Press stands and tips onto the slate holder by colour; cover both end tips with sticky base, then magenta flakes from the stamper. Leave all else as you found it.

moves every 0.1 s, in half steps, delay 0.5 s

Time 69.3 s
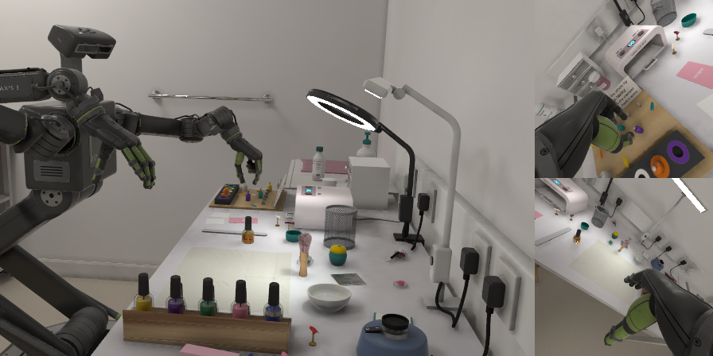C512 R427564530500600500600500491096t515488623i521606624m504606625r487607622l472604602e328524535 L489595682500600500404500527014t515474624i515433626m507456574r490460566l478461560e433565756

L499536502
L499536502e494512504
L499536502e496506503
L501530503e497508501
L499518502
hold
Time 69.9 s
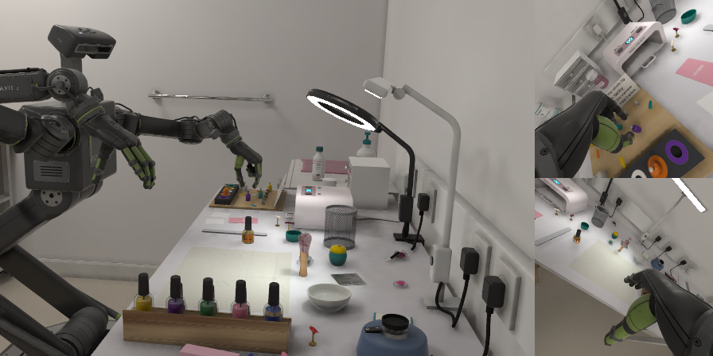C512 R427564530500600500600500491096t515488623i521606624m504606625r487607622l472604602e328524535 L489599682500600500404500527014t515474624i515433626m507456574r490460566l478461560e433567757

hold
Lt500496500i500505500
hold
Lt500496500i500506500
Lt500497500i501506500
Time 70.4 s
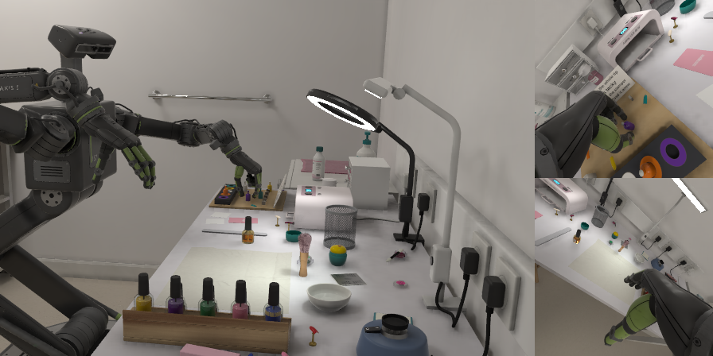C512 R427564530500600500600500491096t515488623i521606624m504606625r487607622l472604602e328524535 L489606682500600500404500527014t515474624i515433626m507456574r490460566l478461560e432569757

Lt500497500i501506500
Lt500497500i501506500
Li500504498
Lt501491497i502510496m500500498r500499498l501500498
Lt502485495i503515494m500500497r500500497
Lt502483494i503516494l501500497
